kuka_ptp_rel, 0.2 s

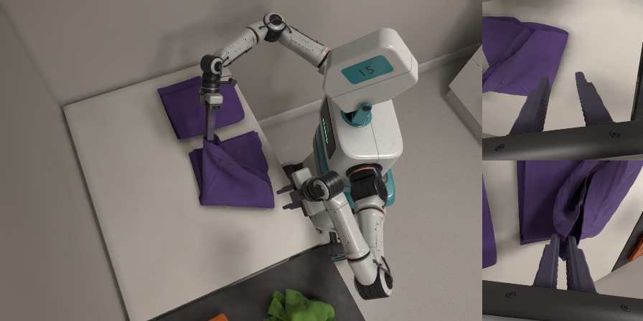R joints 105 35 -97 80 -51 65 -156, 550 -47 917, 6 63 -78, -28 75 59, 11. L joints 135 74 -85 126 -56 99 -97, 321 251 1022, 28 -24 -93, -34 88 -33, 39. Torso joints 204. Base. Camera 560 737 2243, -8 -45 -89, -100 6 6

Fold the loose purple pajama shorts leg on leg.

R: PTP_REL {A1 -3.52, A2 2.36, A3 1.22, A4 -0.97, A5 1.38, A6 -0.47, A7 -4.39}
R: GRIP(5.7)
L: PTP_REL {A1 -1.05, A2 -5.66, A3 -0.49, A4 -1.70, A5 -0.74, A6 -0.68, A7 2.48}
